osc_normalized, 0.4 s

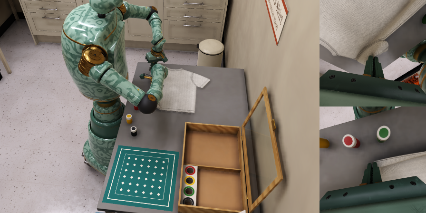R 295 -56 48, -24 -1 -97, -1 100 -1, 3. L 273 189 71, -19 -1 -98, -82 -54 16, 4. Base. Camera 498 -1273 1261, -9 69 -72, 99 11 -1

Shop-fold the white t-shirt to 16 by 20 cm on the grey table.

[0.118, 0.000, 0.062, 0.006, 0.174, -0.004, 1.00, 0.187, 0.003, 0.100, -0.007, 0.133, 0.001, 1.00, 0.000, 0.000, 0.000]
